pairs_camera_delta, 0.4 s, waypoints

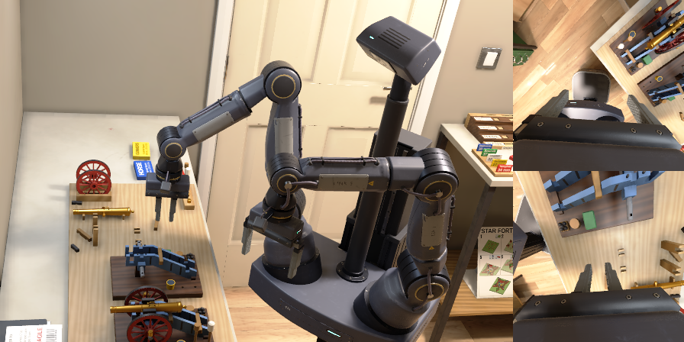R -245 120 1911, -14 85 50, -99 -7 -16, 24. L 27 195 1573, -14 85 51, -83 -38 41, 110. Base. Camera 1208, 14 -85 -50

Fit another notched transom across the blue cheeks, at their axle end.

R: position x=-28 y=-7 z=+89 rotation rx=-0.4 ry=+2.6 rz=+1.5 grip=+1 | L: position x=+0 y=+0 z=+0 rotation rx=+0.0 ry=+0.0 rz=+0.1 | base forward=+0 left=+0 turn_left=+0.0
